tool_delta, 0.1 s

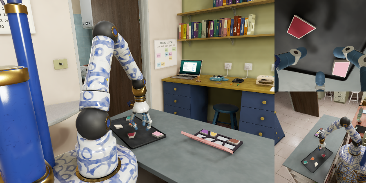R 3 444 945, 2 100 0, 96 -2 27, 53, tips 0 -35 147, 30 17 147, -30 17 147. Base. Camera 506, -1 25 97, 100 6 0

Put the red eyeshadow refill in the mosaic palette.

R511467504502501483501t500500500i501500500m500500500 B500500500
